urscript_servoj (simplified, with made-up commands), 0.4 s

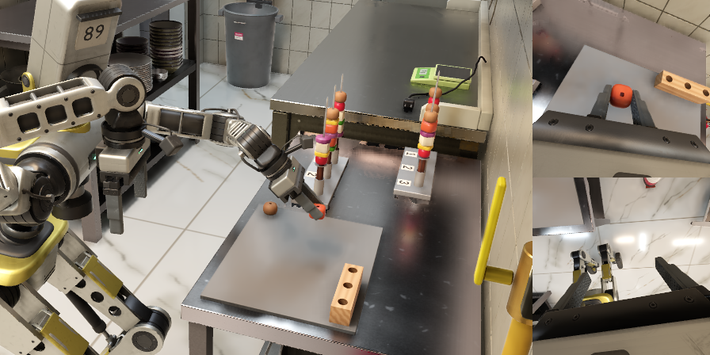R joints 7 129 27 114 -40 99 -144, 279 -292 276, 0 0 -100, 0 -100 0, 110. L joints 78 21 -68 96 -142 90 64, 584 54 113, 71 0 -71, -1 -100 0, 33. Torso joints 236. Base. Camera 603 -1158 812, -10 88 -46, 99 14 5
right: servoj([0.1235, 2.2540, 0.4721, 1.9947, -0.6915, 1.7329, -2.5122])
right: rq_move(0)
left: servoj([1.3541, 0.3588, -1.1883, 1.6706, -2.4849, 1.5709, 1.1162])
left: rq_move(178)
set_torso([0.236])
set_base([0.000, 0.000, 0.0000])

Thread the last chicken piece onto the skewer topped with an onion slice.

left: servoj([1.4260, 0.5856, -1.0422, 1.8483, -2.2849, 1.6408, 0.9788])
left: rq_move(186)
set_base([0.000, 0.000, 0.0003])
